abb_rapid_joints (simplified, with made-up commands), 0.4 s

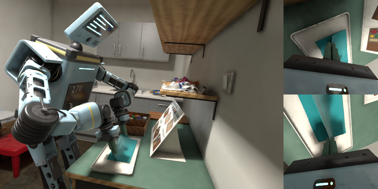R joints 70 45 -87 127 -144 80 -8, 381 -154 850, 35 7 -93, 93 3 36, 2. L joints 82 27 -101 121 -140 83 164, 371 64 851, 34 -5 -94, 84 -43 33, 2. Torso joints 485. Base. Camera 613 -847 1259, -17 97 -15, 98 18 9
T_ROB_R: MoveAbsJ [69.6,45.3,-87.4,126.7,-143.9,80.1,-8.5], v10, fine, tool0;
T_ROB_R: g_MoveTo 1.9;
T_ROB_L: MoveAbsJ [81.5,27.3,-100.6,120.7,-139.8,83.4,163.6], v10, fine, tool0;
T_ROB_L: g_MoveTo 2.3;
Set_torso [484.8];
Set_base [0.0,0.0,0.0];

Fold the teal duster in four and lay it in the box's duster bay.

T_ROB_R: MoveAbsJ [66.6,45.6,-89.3,127.9,-151.6,79.6,-5.6], v50, fine, tool0;
T_ROB_R: g_MoveTo 0.1;
T_ROB_L: MoveAbsJ [78.9,26.8,-103.3,121.7,-147.0,84.3,166.4], v50, fine, tool0;
T_ROB_L: g_MoveTo 0.8;
Set_base [0.1,-0.2,0.0];
